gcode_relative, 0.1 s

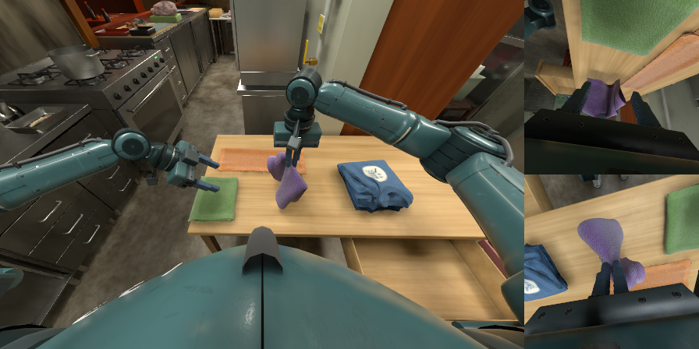R 471 -85 988, -1 0 -100, 1 100 0, 8. L 440 139 961, 19 -65 -73, 98 14 14, 72. Base. Head 0 49. Camera 107 0 1348, 66 0 -75, 0 -100 0

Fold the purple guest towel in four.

T1 G91 G1 X0.0 Y0.0 Z0.0 A0.0 B0.0 C0.0 S4.0
T2 G91 G1 X1.6 Y-8.9 Z-4.5 A-3.7 B0.5 C0.0 S77.5
